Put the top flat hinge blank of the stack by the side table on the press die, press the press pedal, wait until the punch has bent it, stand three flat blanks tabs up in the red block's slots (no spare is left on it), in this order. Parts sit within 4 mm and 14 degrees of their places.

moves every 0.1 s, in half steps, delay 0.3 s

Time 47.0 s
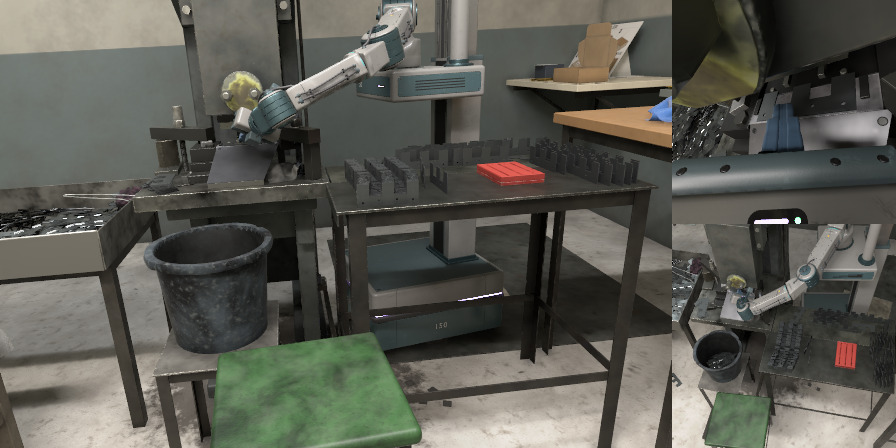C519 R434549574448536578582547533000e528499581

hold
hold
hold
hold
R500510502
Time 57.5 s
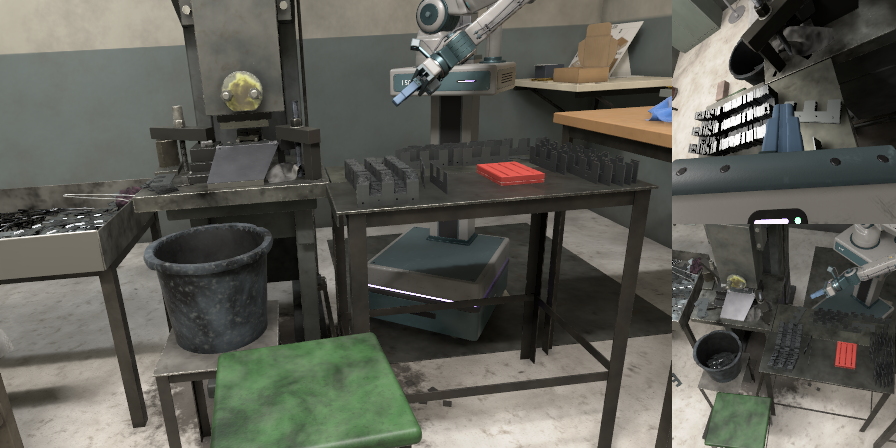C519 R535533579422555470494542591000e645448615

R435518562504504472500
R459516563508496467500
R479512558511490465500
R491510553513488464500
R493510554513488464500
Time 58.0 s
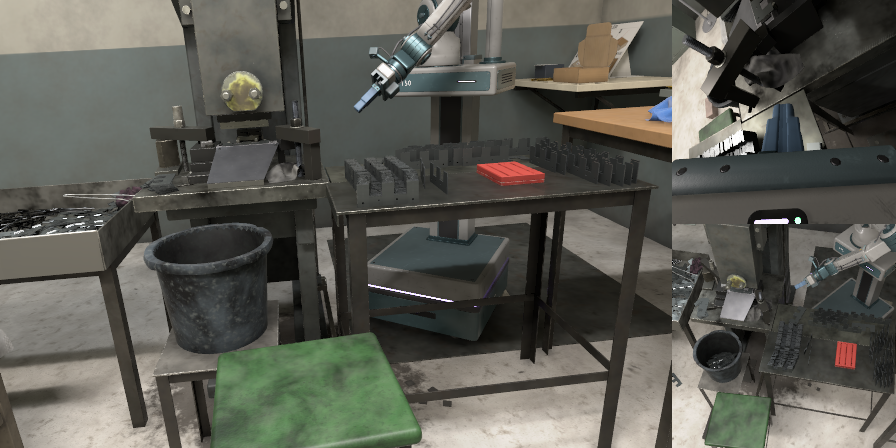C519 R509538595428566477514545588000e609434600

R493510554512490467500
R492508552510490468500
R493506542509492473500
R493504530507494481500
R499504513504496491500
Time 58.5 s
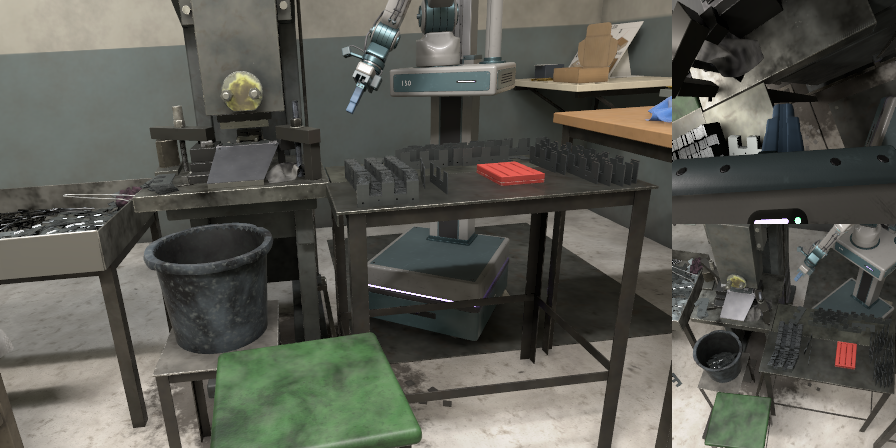C519 R506541609455587480517531594000e571412612

hold
hold
hold
hold
hold
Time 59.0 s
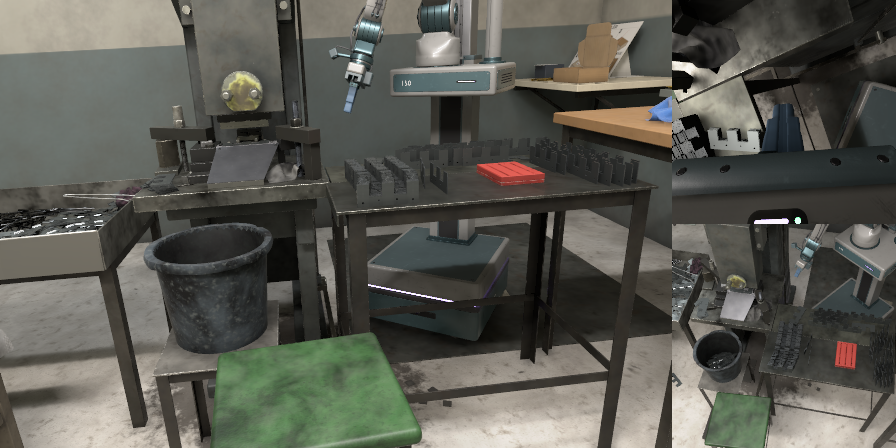C519 R505541616469593482517524596000e555405624

hold
hold
R500508500
R501516502e500508507
R500526500e500518512
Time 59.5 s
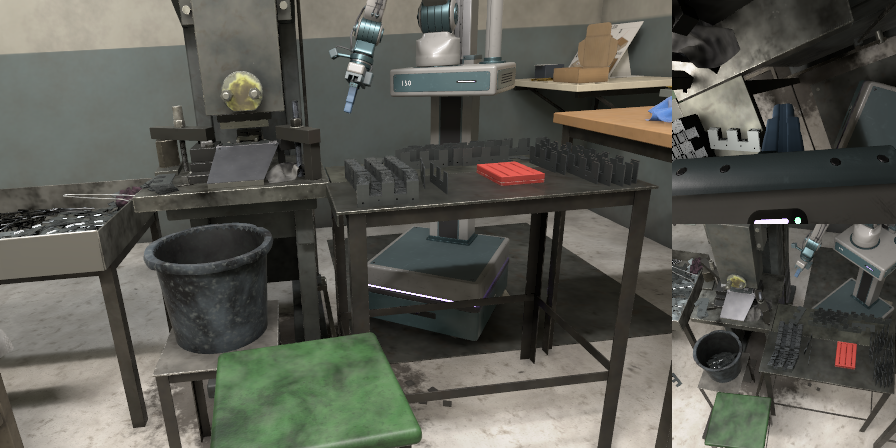C519 R505541616469593482517524596000e555405624

R500534500e503526512
R500540500e503534508
R500550500e501542502
R500556500e500548496
R500554500e498546497
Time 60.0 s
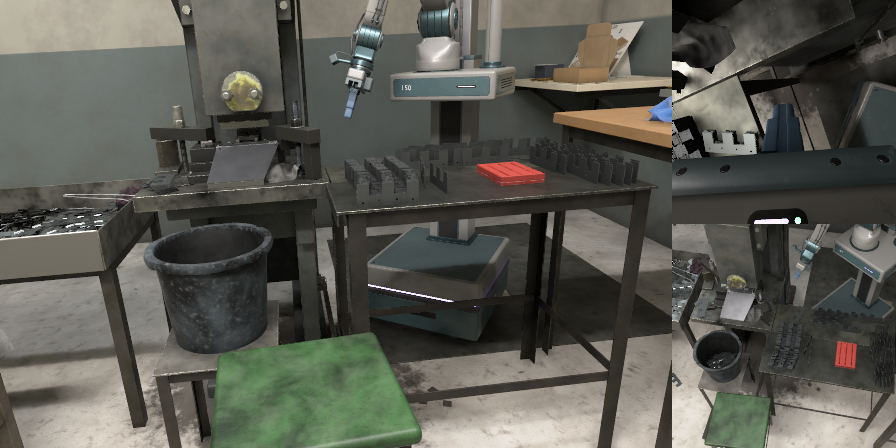C519 R505546616469593482517524596000e555410624

R500548500e501540502
R500544500e501536506
R500544500e501536506
R500542500e503534508
R500544500e503536508
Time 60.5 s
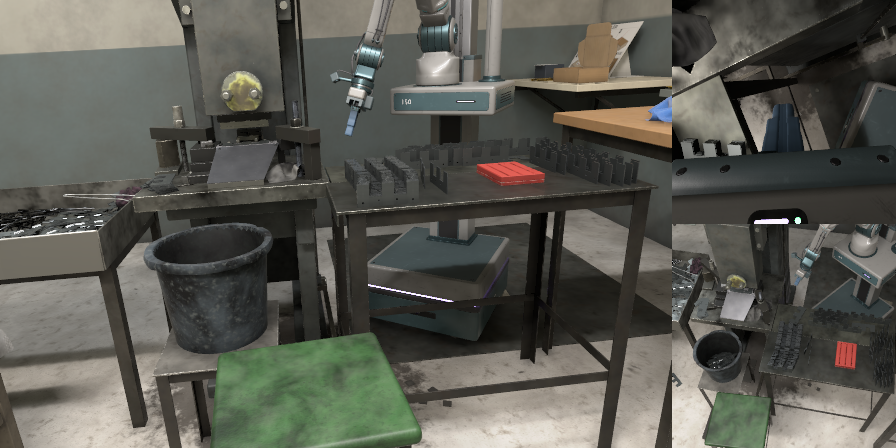C519 R505559616469593482517524596000e554423622

R500546500e501538506
R500548500e500540504
R500544500e501536506
R500544500e501536506
R501542502e503536508
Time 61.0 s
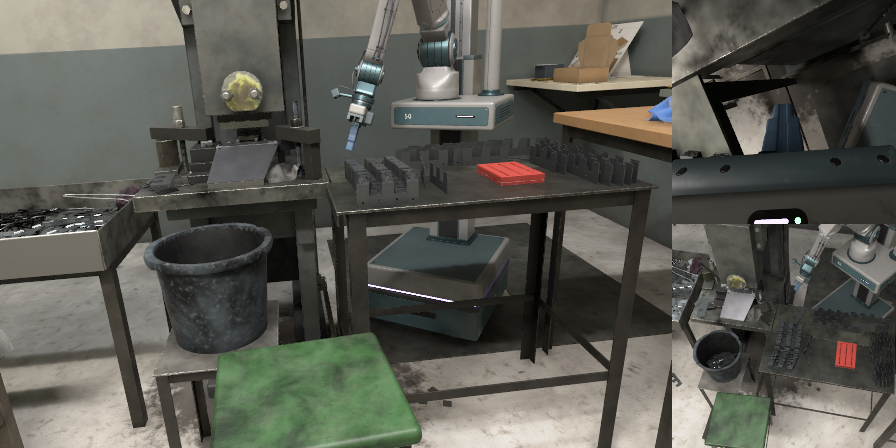C519 R505569616469593482517524596000e555434622

R500546500e501538506
R500546500e501538506
R500546500e501538506
R500546500e500538504
R500546500e500538504
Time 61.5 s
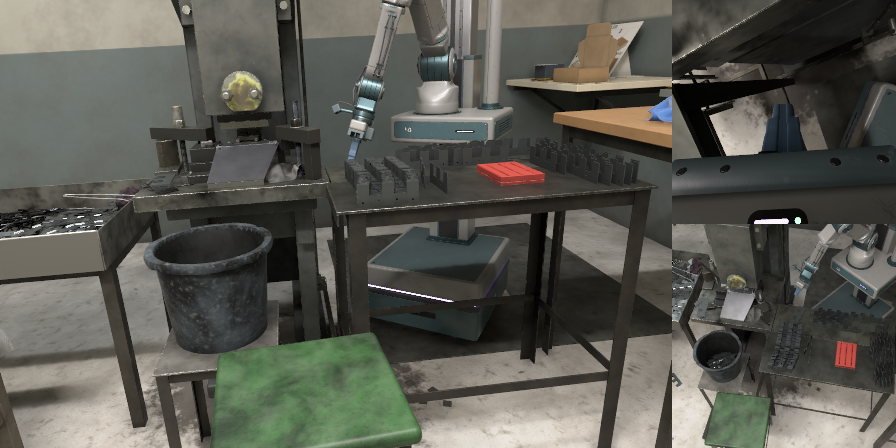C519 R505582616469593482517524596000e555446623

R500546500e500538504
R500542500e503534508
R500542500e503534508
R500544500e501536506
R501544502e501536506
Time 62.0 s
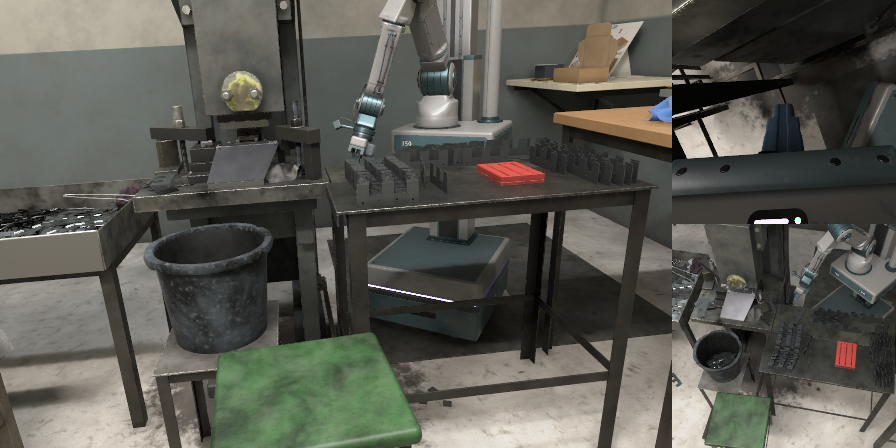C519 R505594616469593482517524596000e554458622

R501540502e502532511
R500532500e504524518
R500522500e503514517
R500512500
hold
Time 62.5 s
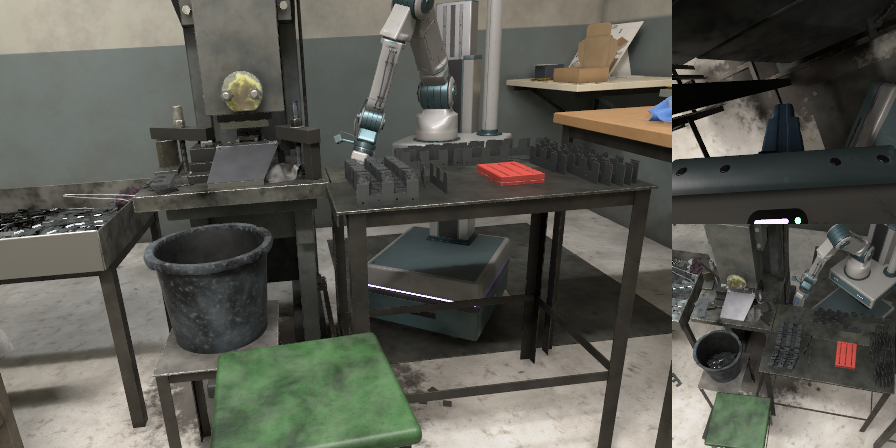C519 R505605616469593482517524596000e555468623

hold
hold
hold
hold
R500504500
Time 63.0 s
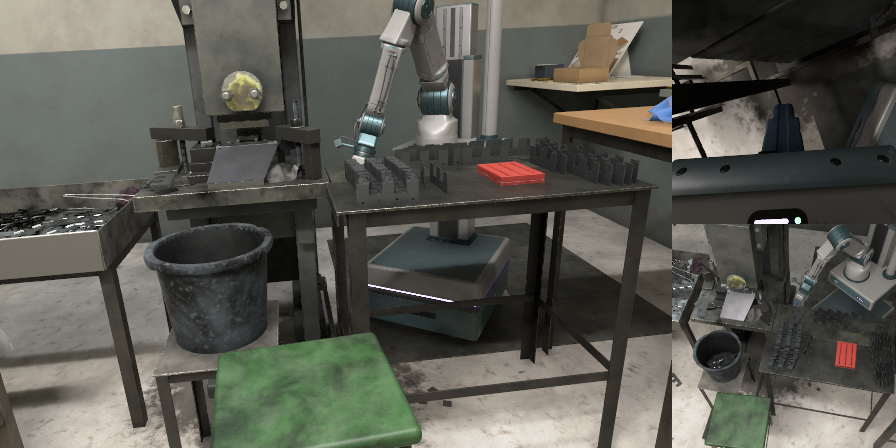C519 R505607616469593482517524596000e555471624

R500510500e501502506
R500518500e501510506
R501526502e501520506
R500534500e501526506
R500544500e500536504
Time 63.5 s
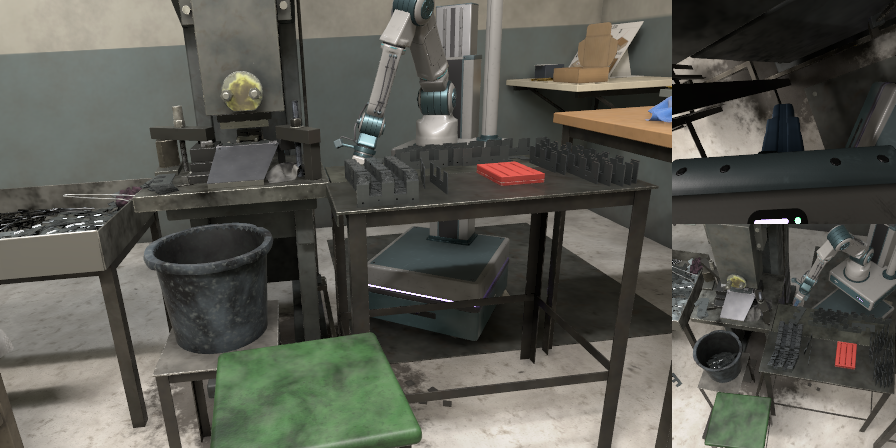C519 R505608616469593482517524596000e555472624

R500552500e500544500
R500556500e500548496
R500552500e501544497
R500546500e501538502
R500540500e503532508
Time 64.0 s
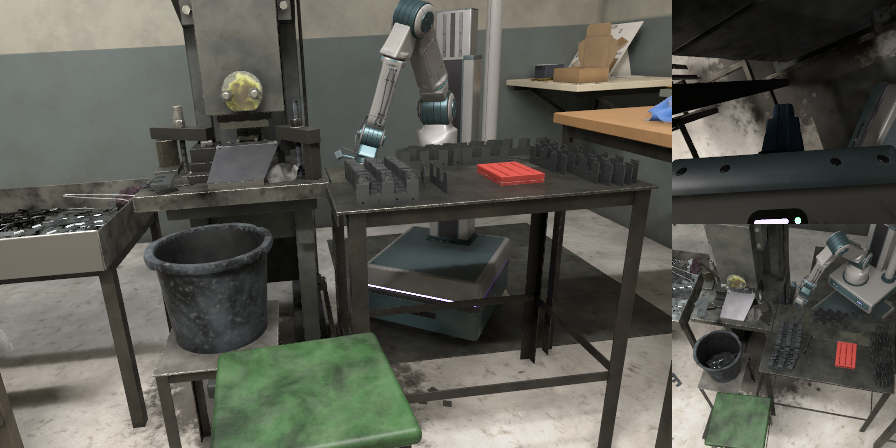C519 R505617616469593482517524596000e555481623

R500542500e503534508
R500544500e501536506
R500544500e501536506
R500544500e501536506
R500546500e500538504
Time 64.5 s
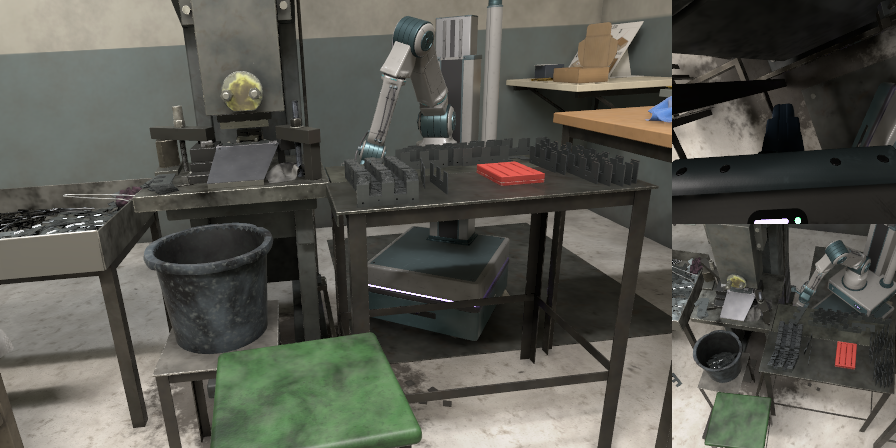C519 R505629616469593482517524596000e555493622

R500546500e500538504
R500542500e503534508
R501544502e501536506
R501544502e501536506
R500544500e501536506
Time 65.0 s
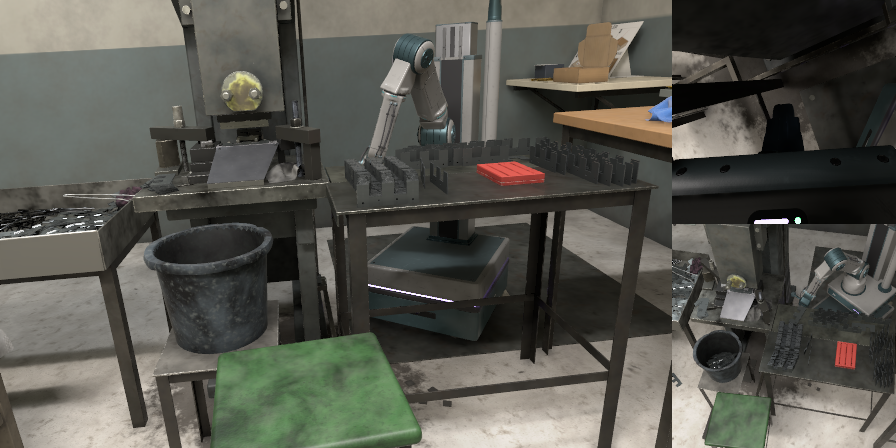C519 R505641616469593482517524596000e554505622

R500544500e501536506
R500546500e500538504
R500544500e501536506
R500544500e500538504
R500542500e501536506
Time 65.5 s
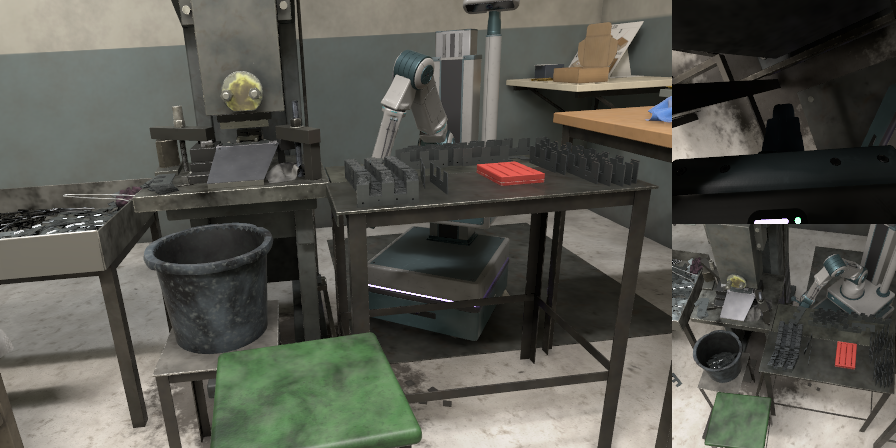C519 R505652616469593482517524596000e555516622

R500542500e501534506
R500542500e501534506
R500544500e501536506
R500542500e501534509
R500536500e504528514
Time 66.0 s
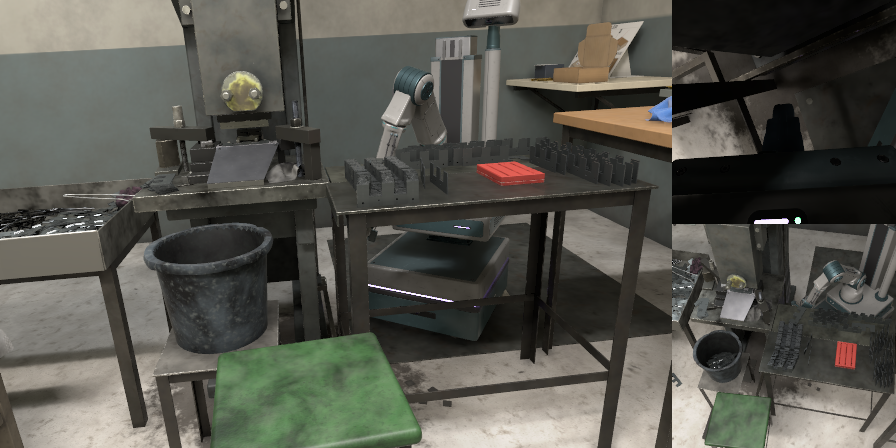C519 R505663616469593482517524596000e555527622

R500528500e503520517
R500518500e503512512
R500510500e501502509
Re500496504
hold
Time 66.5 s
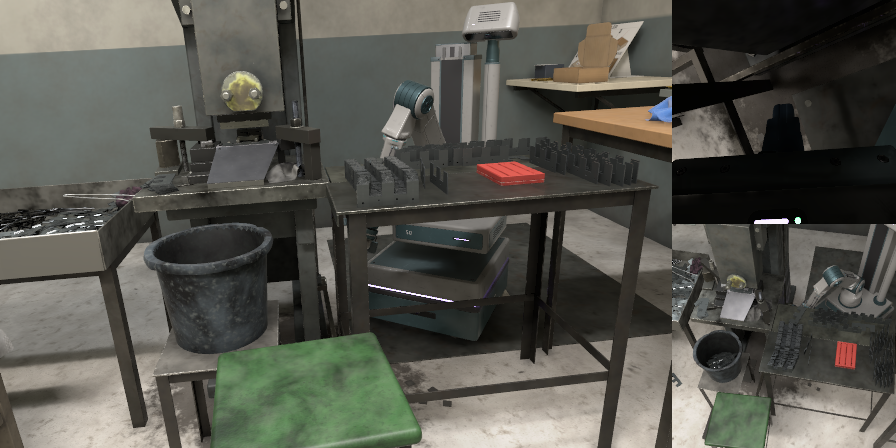C519 R505672616469593482517524596000e555536624

hold
hold
hold
hold
E493490
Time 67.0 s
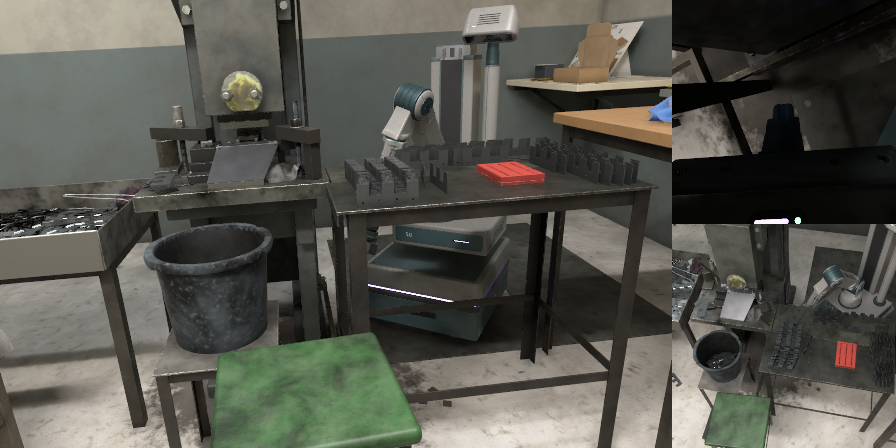C519 R505673616469593482517524596000e555537624

E476468
E458443
E450432
E458443
hold
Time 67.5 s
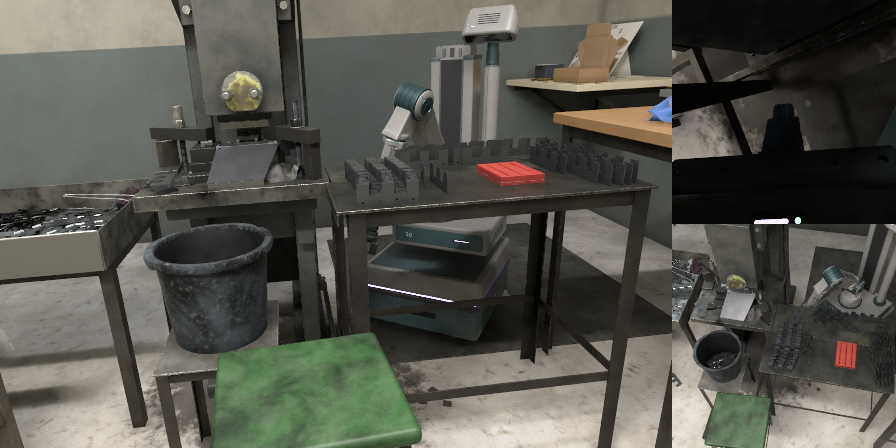C519 R505673616469593482517524596000e555537624

hold
hold
hold
hold
hold
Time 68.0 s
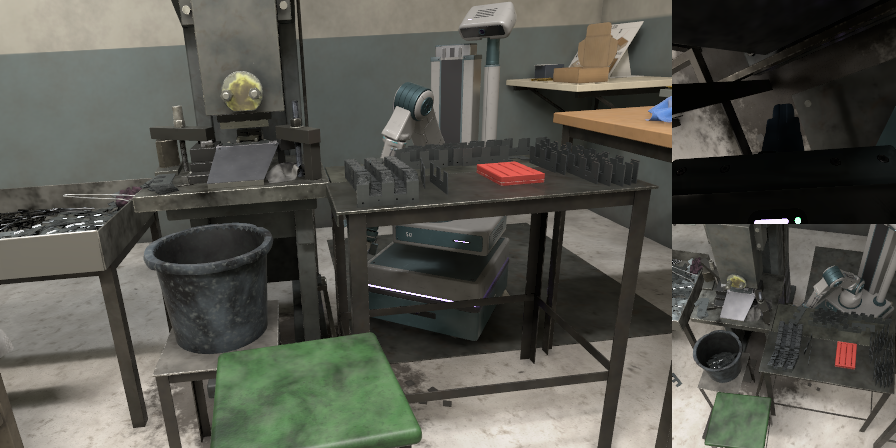C519 R505673616469593482517524596000e555537624

hold
hold
hold
hold
hold
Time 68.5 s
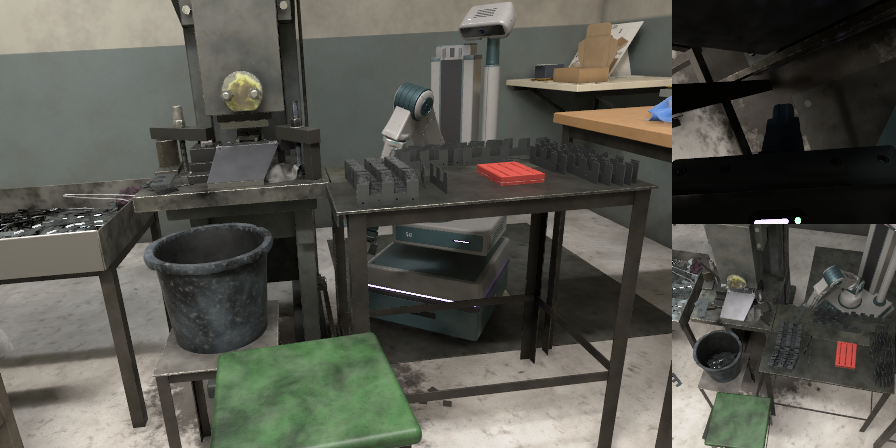C519 R505673616469593482517524596000e555537624

hold
hold
hold
hold
hold
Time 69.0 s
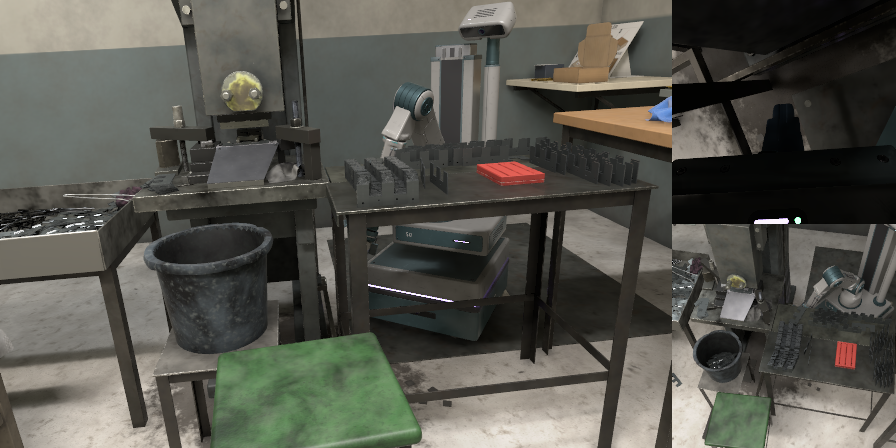C519 R505673616469593482517524596000e555537624

hold
hold
hold
hold
hold
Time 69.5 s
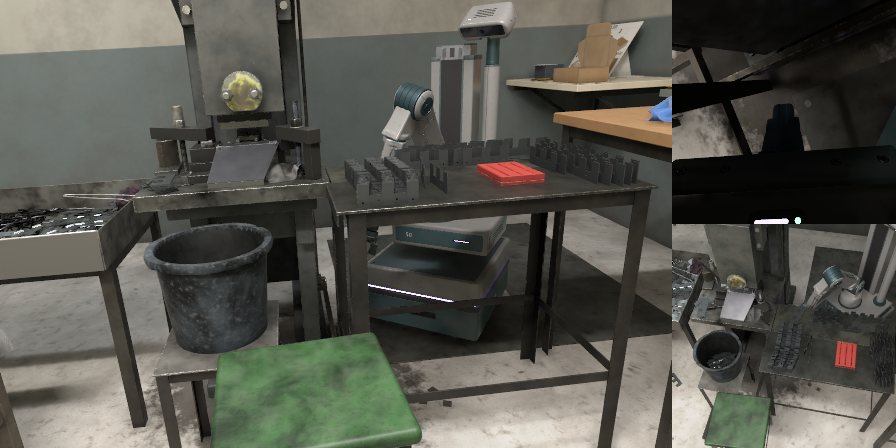C519 R505673616469593482517524596000e555537624

hold
hold
hold
hold
hold
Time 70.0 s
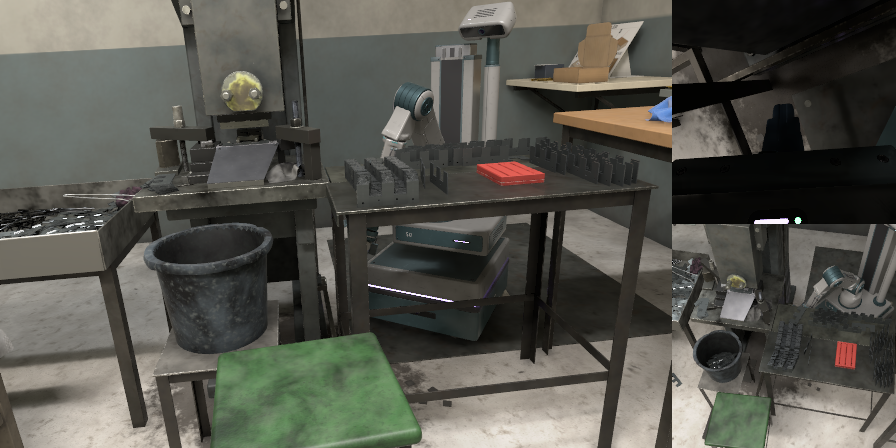C519 R505673616469593482517524596000e555537624

hold
hold
hold
hold
hold
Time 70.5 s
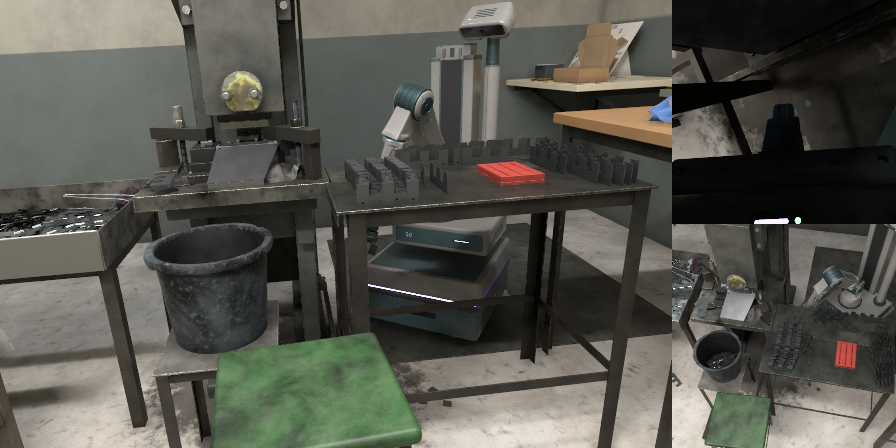C519 R505673616469593482517524596000e555537624

R514502497496496493500
R530502493490492484500
R542500489485488479500
R552500485482486473500
R557498483480484472500
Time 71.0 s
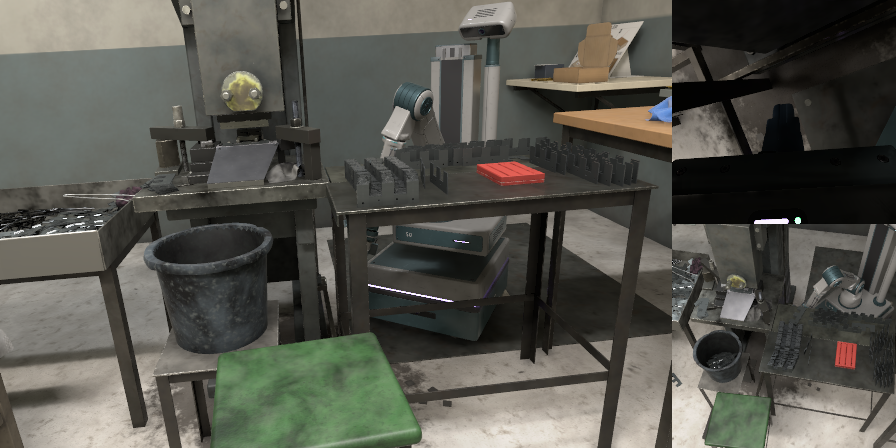C519 R506673616469593482517524596000e554537626

R558498482479484470500
R561498482479484470500
R561498485479484467500
R561498485479482467500
R559498486480482469500
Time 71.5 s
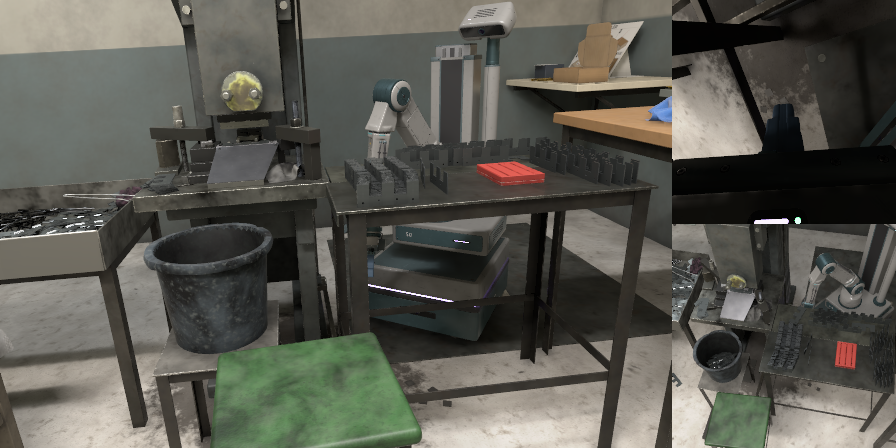C519 R520673612496593464511536592000e539533642

R561498485479484470500e470520504
R559496486479484470500
R559496486480484469500
R559494486480484469500
R558494488479484470500
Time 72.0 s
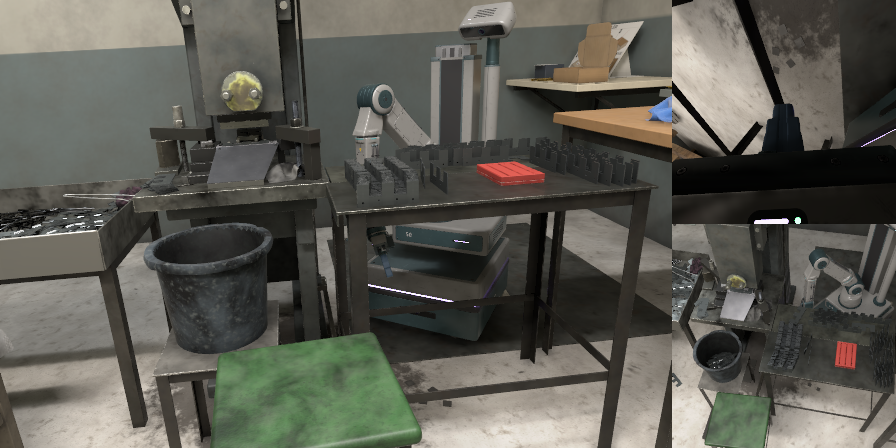C519 R536671607527582449510550586000e528537649

R557494486479484470500
R552492473476486473500
R544490456472488477500
R526488427468494487500
R508488400463502497500
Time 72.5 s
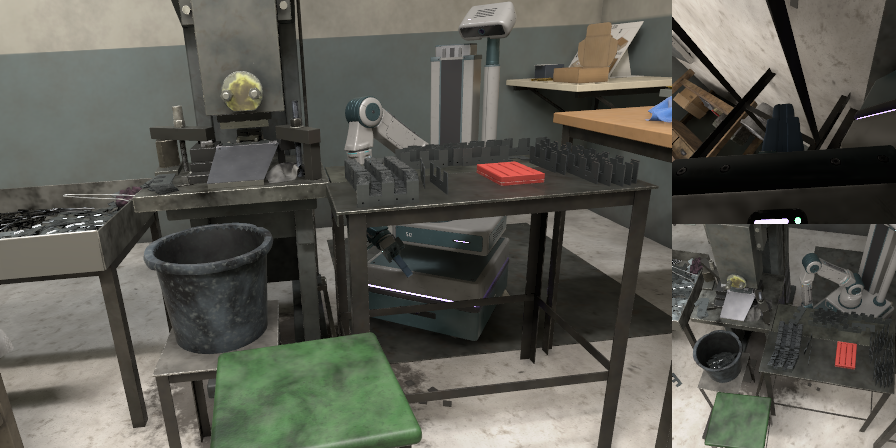C519 R551669604555560442514562577000e518547648

R498486387462508504500
R494486383462510507500
R492486381462510507500
R491486383462508507500
R491486383462508507500
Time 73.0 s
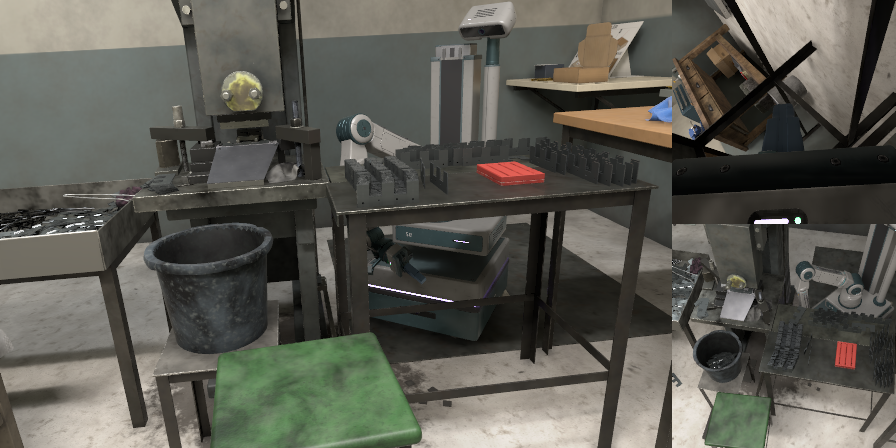C519 R557665583562535430518581556000e510560643

R491486383462510507500
R492486384463510505500
R491484385462510507500
R491484385462510507500
R491486385462510507500
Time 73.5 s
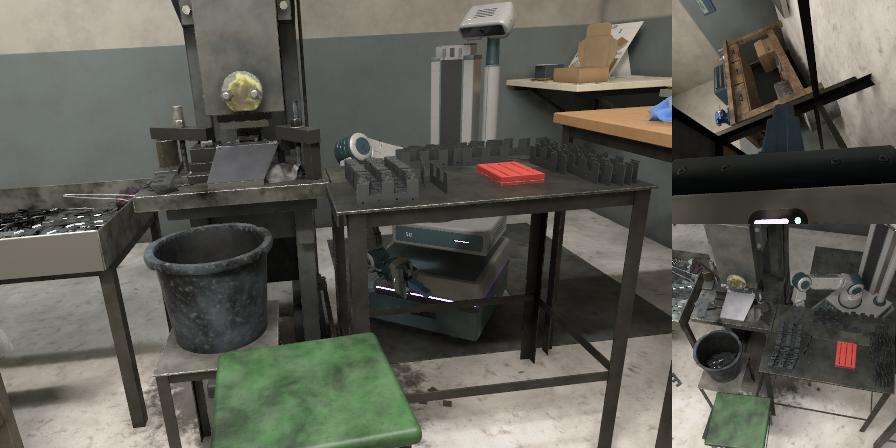C519 R556661555556514418516595527000e508575633

R489486387463512505500
R488486391466514505500
R479490402476524504500
R469494421489532500500
R461496443500538497500e503516497
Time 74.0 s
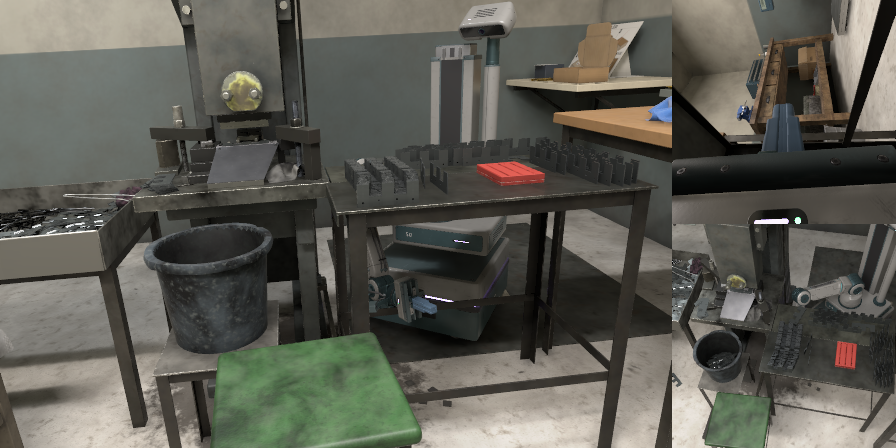C519 R554657524550487414511599492000e512594621

R459500459507540496500e497504503
R456502467510540493500
R461502469510538493500
R462506470510538493500
R463502472509538494500
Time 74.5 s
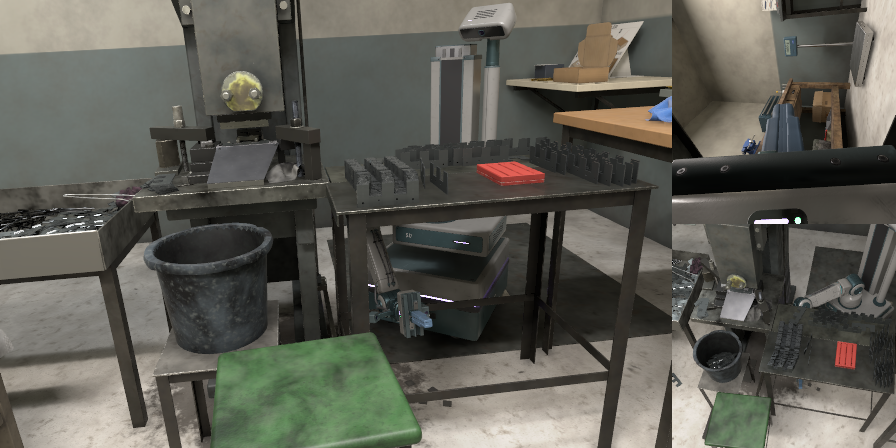C519 R545655502524476406505597477000e516604616

R461502472509538494500
R461502472510538493500
R462502473510538493500
R461502474510540493500
R462502476509538494500e530504476
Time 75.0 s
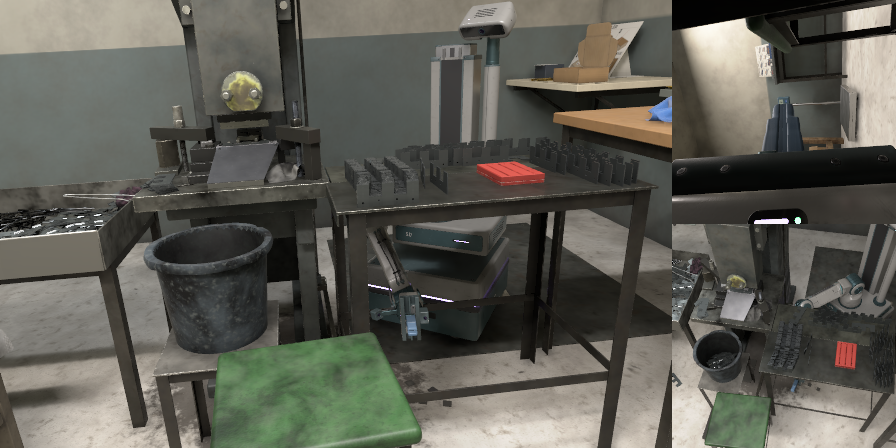C519 R535655494489484402504599484000e519605612

R465502476509536494500e530512476
R472502483507528496500
R483502489504520496500
R489502494
R496502499501504499500
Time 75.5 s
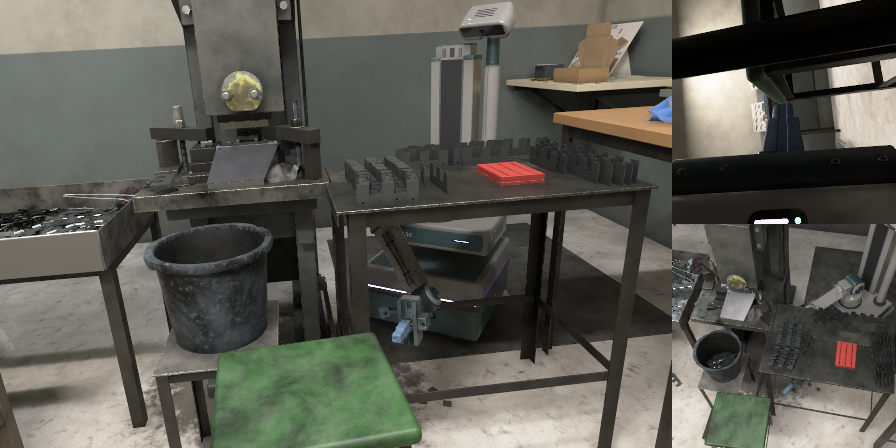C519 R525655487456494411505599491000e527606606

hold
hold
hold
hold
hold
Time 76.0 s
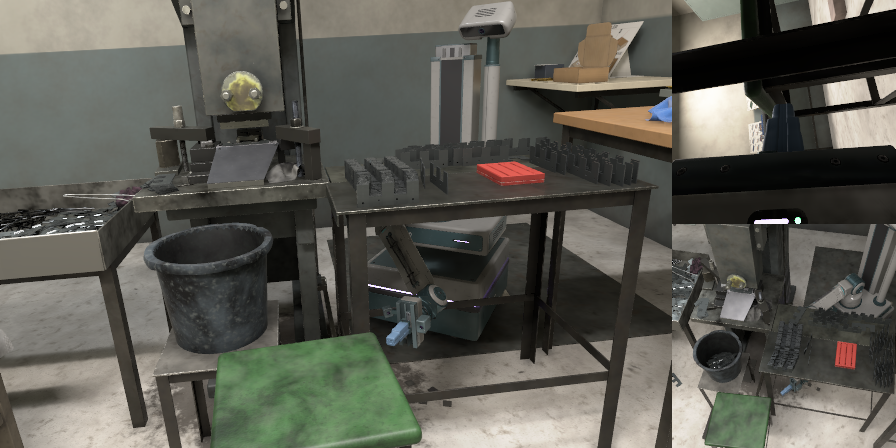C519 R522655486447497415506600493000e529607604

hold
R501502499
R500500497
R492484483501506504500
R479466467504514507500
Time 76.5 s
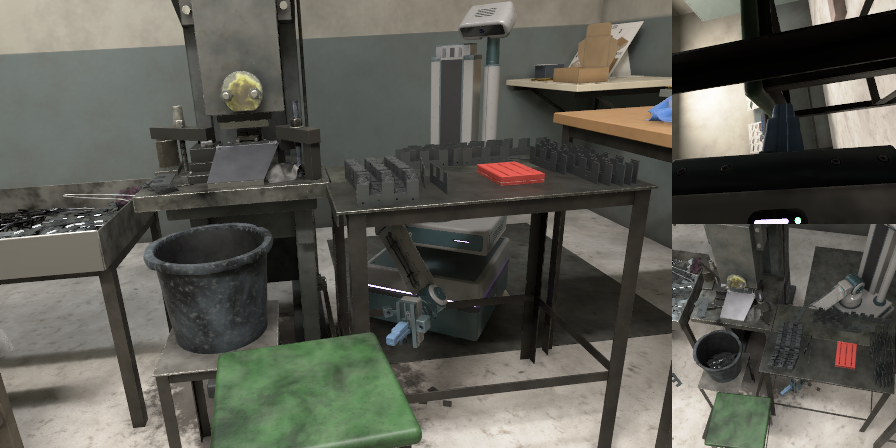C519 R522655486447497415506600493000e529607604

R471450450506522509500
R463444443508524509500
R463458449506518506500
R466478460501512501500
R479496473500502500500
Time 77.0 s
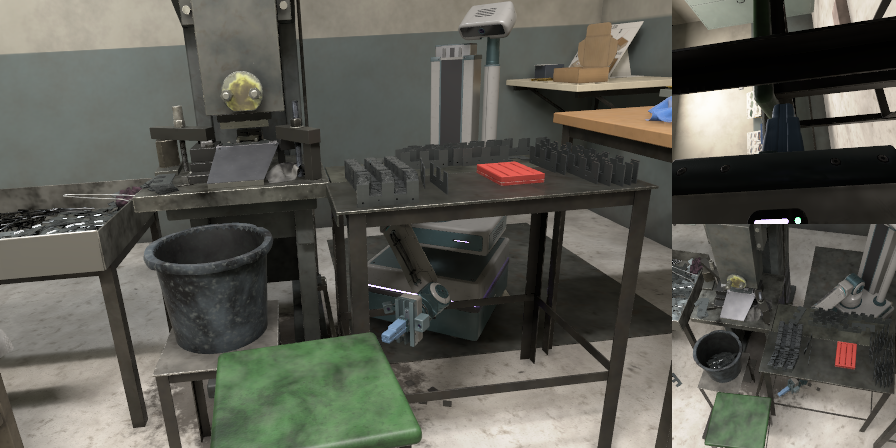C519 R518648479440496420501600495000e536607600

R490500482500494500500
R486500483500490500500
R486500483499490501500
R487500484499490501500
R492500483499490501500
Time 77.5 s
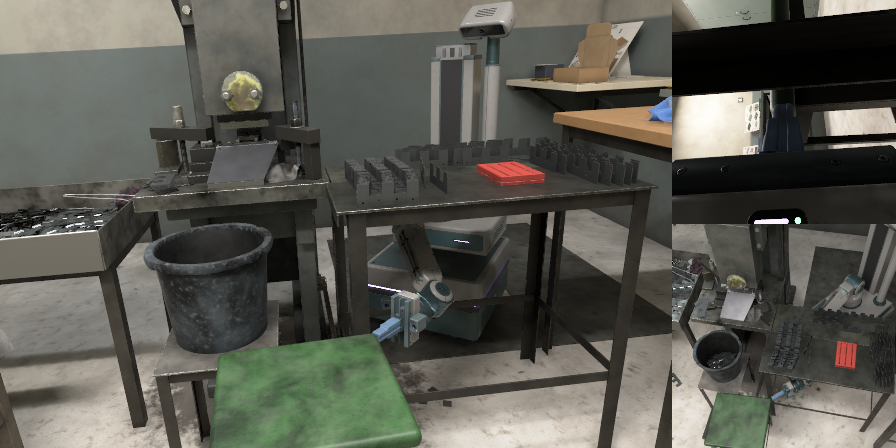C519 R513642470435497424498600498000e546610595

R492500480499490501500
R492500480500490500500
R492500483500490500500
R493500482499490501500
R493500482499490501500
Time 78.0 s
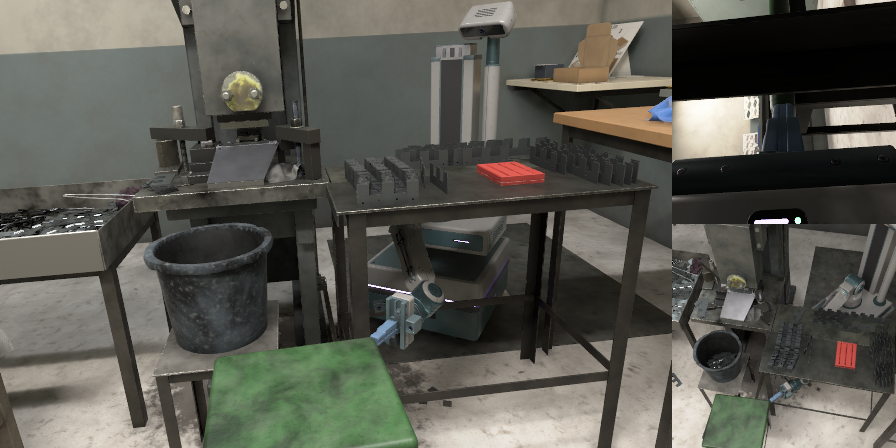C519 R512642466442497419498600497000e546612595

R492500483499490501500
hold
hold
hold
hold
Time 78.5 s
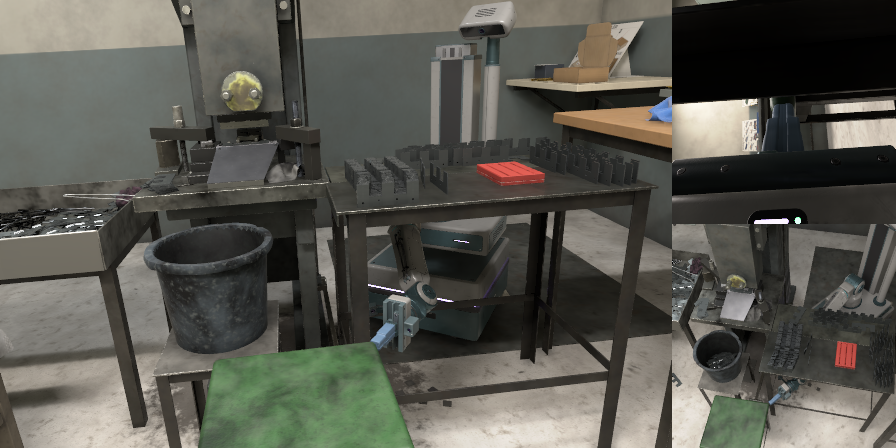C519 R512642462450497413499600497000e547614595

R489502497
hold
R490502499500502500500
R496500516500508500500e480488508
R504502541499514501500
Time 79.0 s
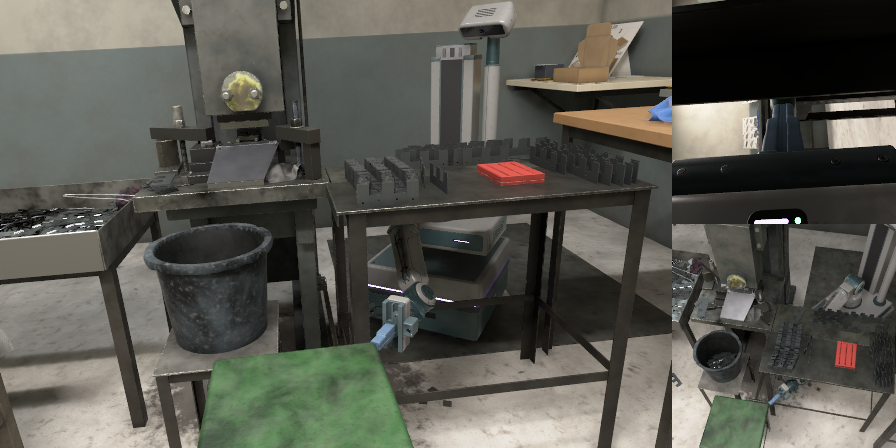C519 R512642462451497413499600497000e546614595

R519504562492512497500
R528506571482506493500
R527508569473500487500
R524508564466494486500e453500527
R522508562465490484500e456510527
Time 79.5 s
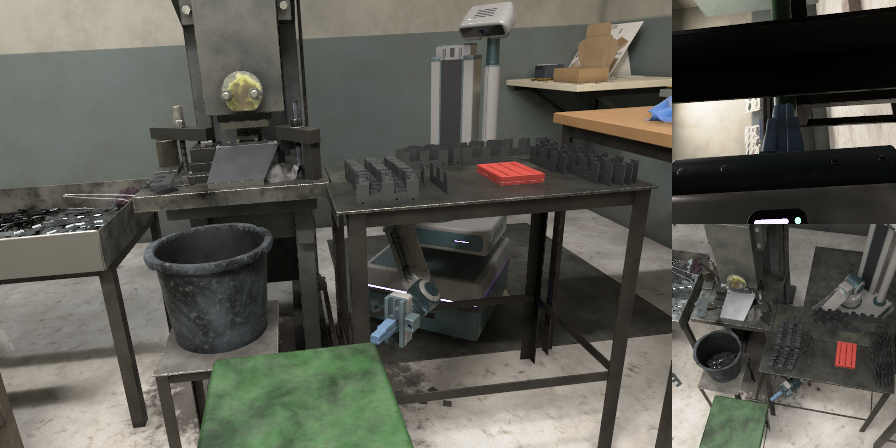C519 R513642469445495417499600495000e539609598

R524512567466488486500e457512528
R524510581480486489500
R521516598497482492500e429462559
R516514608514480497500e425436572
R514520610527480499500e433424575
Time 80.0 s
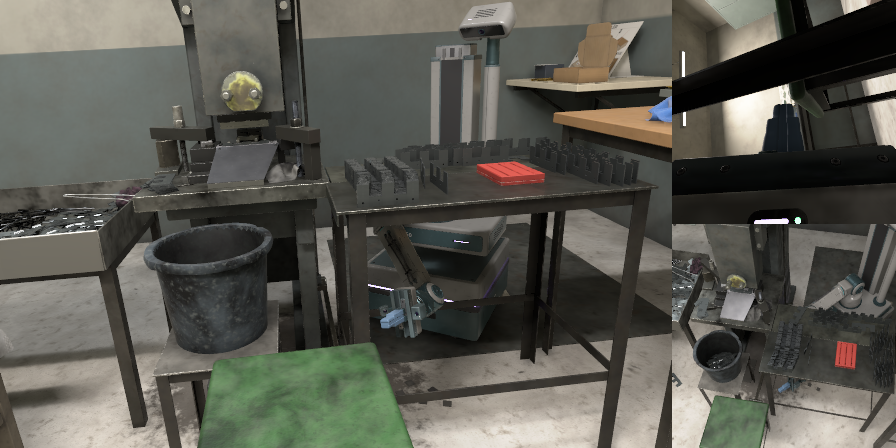C519 R519643485446481418511595471000e528608605

R512518612533480502500e443412579
R514520613535480502500e457412576
R514522613535480502500e467410578
R516522613535478502500e478408578
R511524613534482500500e485414576
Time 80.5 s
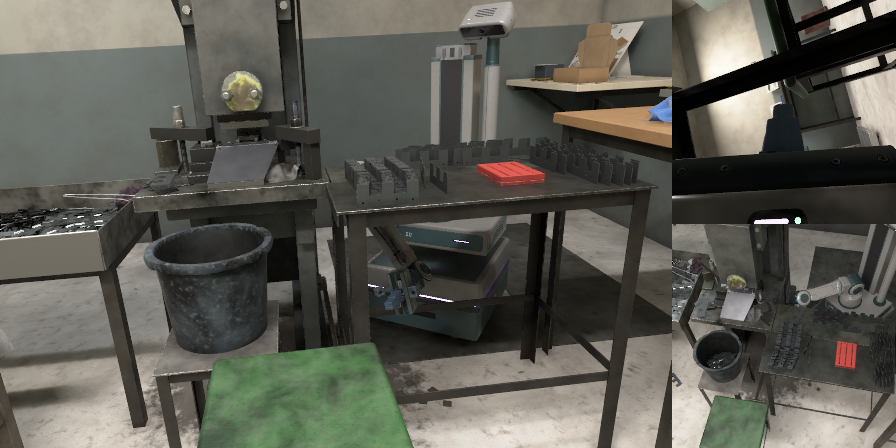C519 R524647514461493408520597484000e511592623

R504528615533486499500e491422573
R485534613530498496500e493434569
R468542610528508492500e494452562
R457548604527518490500e496466552
R450550603524522490500
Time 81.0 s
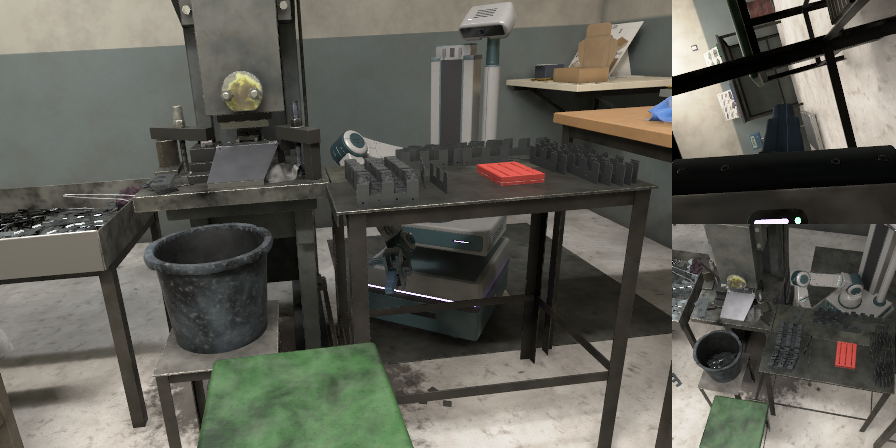C519 R527652544476522405519597517000e505571642

R449550602523524489500
R447548603523524489500e497478545
R447550600523524489500e494484545
R446552599523524489500e496486544
R442562586523520489500e494496534
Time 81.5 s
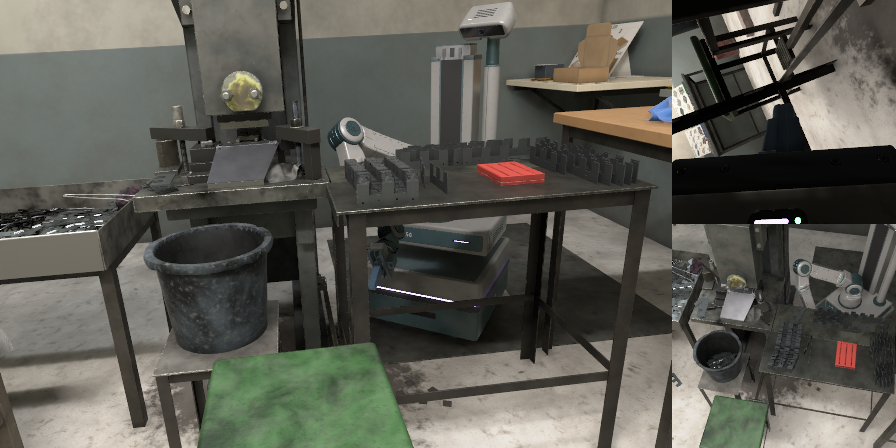C519 R516663572465544417531589535000e503564655

R437572568521514487500e490510530
R436586546520508489500e484526515
R436592529520504489500e482538507
R441592514516502490500e479546498
R449586505511500492500
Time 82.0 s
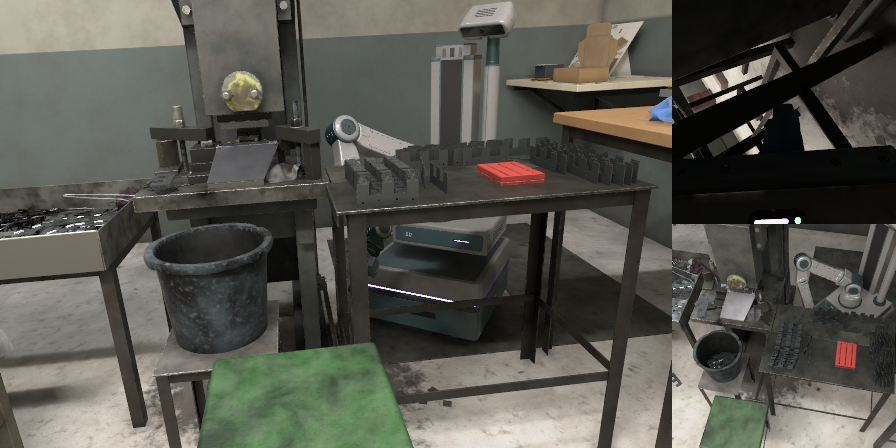C519 R500678595457563435547577544000e500564666

R466574494507500496500
R479560487
R490544487
R497532494
R500524500500500500500e494518503
